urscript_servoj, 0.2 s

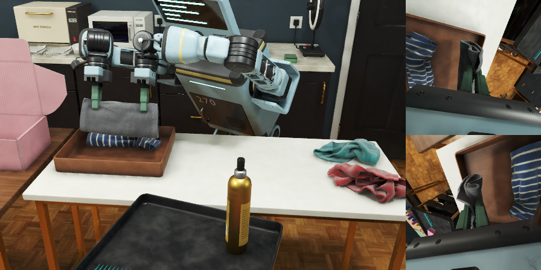R joints 140 29 -78 82 91 -90 -67, 636 -130 1003, 33 20 -92, -79 -47 -39, 11. L joints 158 6 -99 81 101 -95 13, 559 11 1003, 33 19 -92, 79 48 38, 7. Torso joints 265. Base. Camera 1430 870 1477, -74 -53 -43, -58 81 1
servoj([2.4440, 0.5095, -1.3561, 1.4260, 1.5845, -1.5691, -1.1627]) # right
rq_move(230) # right
servoj([2.7627, 0.1056, -1.7300, 1.4097, 1.7575, -1.6624, 0.2198]) # left
rq_move(239) # left
set_torso([0.265])
set_base([0.000, 0.000, 0.0000])

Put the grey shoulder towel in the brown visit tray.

servoj([2.4459, 0.5049, -1.3579, 1.4243, 1.5822, -1.5709, -1.1578]) # right
rq_move(237) # right
servoj([2.7629, 0.1118, -1.7294, 1.4162, 1.7568, -1.6608, 0.2170]) # left
rq_move(242) # left
set_base([0.001, -0.004, -0.0123])
